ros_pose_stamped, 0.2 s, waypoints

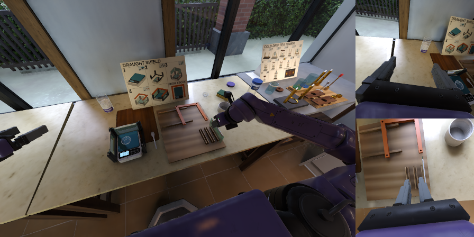R 415 -303 143, 43 3 -90, 6 -100 -1, 23. L 523 441 231, 88 -20 -42, -21 -98 1, 94. Base. Head -16 49. Camera 124 -22 591, 63 -18 -75, -28 -96 0
right_pose: {position: {x: 0.4150, y: -0.3027, z: 0.1426}, orientation: {x: -0.975, y: -0.027, z: -0.219, w: 0.009}}
right_gripper: {position: 0.0230}
left_pose: {position: {x: 0.5228, y: 0.4413, z: 0.2307}, orientation: {x: 0.839, y: -0.089, z: 0.534, w: 0.060}}
left_gripper: {position: 0.0940}
base: {forward: 0.0000, left: 0.0000, turn_left: 0.000}
head: {pan: -0.279, tilt: 0.855}

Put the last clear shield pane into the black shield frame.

right_pose: {position: {x: 0.4123, y: -0.3349, z: 0.1184}, orientation: {x: -0.976, y: -0.003, z: -0.218, w: 0.000}}
left_pose: {position: {x: 0.5233, y: 0.4417, z: 0.2305}, orientation: {x: 0.839, y: -0.089, z: 0.534, w: 0.059}}
base: {forward: 0.0000, left: 0.0000, turn_left: -0.001}
head: {pan: -0.277, tilt: 0.853}
